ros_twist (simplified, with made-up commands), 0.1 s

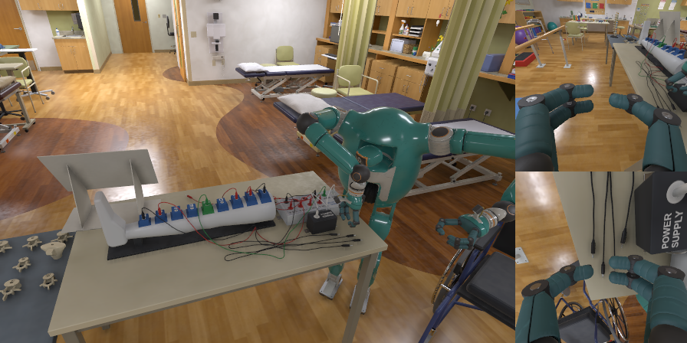R 435 -11 117, 3 -3 -100, -75 -67 0, 19, tips 0 -18 130, 12 18 131, -12 17 131. L 524 310 253, 69 -67 -28, -70 -72 -1, 19, tips 0 19 130, 12 -17 130, -12 -17 130. Base. Camera 1488 156 912, -76 -44 -49, -51 86 2

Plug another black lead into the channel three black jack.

right_twist: {linear: {x: 0.011, y: 0.082, z: -0.191}, angular: {x: 0.09, y: 0.12, z: -0.18}}
right_gripper: {position: 0.019}
right_thumb: {thumb_x: 0.000, thumb_y: 0.000, thumb_z: 0.000}
right_index: {index_x: 0.000, index_y: 0.000, index_z: 0.000}
right_middle: {middle_x: 0.000, middle_y: 0.000, middle_z: 0.000}
left_twist: {linear: {x: 0.000, y: 0.000, z: 0.000}, angular: {x: 0.00, y: 0.00, z: 0.00}}
left_gripper: {position: 0.019}
left_thumb: {thumb_x: 0.000, thumb_y: 0.000, thumb_z: 0.000}
left_index: {index_x: 0.000, index_y: 0.000, index_z: 0.000}
left_middle: {middle_x: 0.000, middle_y: 0.000, middle_z: 0.000}
cmd_vel: {linear: {x: 0.000, y: 0.000}, angular: {z: 0.00}}
